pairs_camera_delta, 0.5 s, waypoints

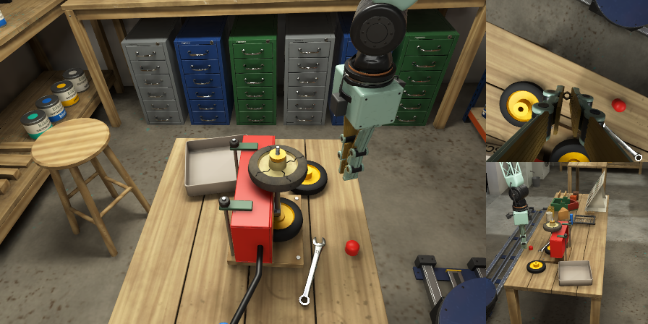R 248 14 792, 7 73 68, 20 66 -72, 12. Base. Camera 1453, -7 -73 -69

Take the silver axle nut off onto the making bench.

position x=+8 y=+46 z=+45 rotation rx=+1.6 ry=+14.3 rz=+13.8 grip=-12 | base forward=+0 left=+0 turn_left=+0.0
